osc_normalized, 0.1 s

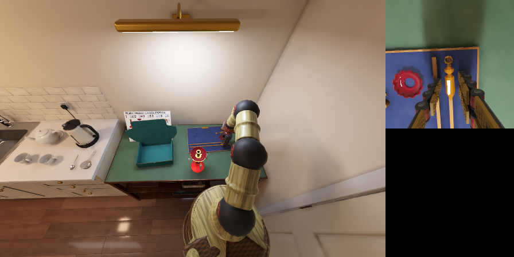R 537 -365 41, 0 1 -100, -95 30 1, 33. Base. Camera 50 157 1080, 58 -24 -78, -38 -93 0

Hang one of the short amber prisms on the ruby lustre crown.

[0.000, 0.000, 0.000, 0.000, 0.000, 0.000, 1.00, 0.000, 0.000, 0.000]
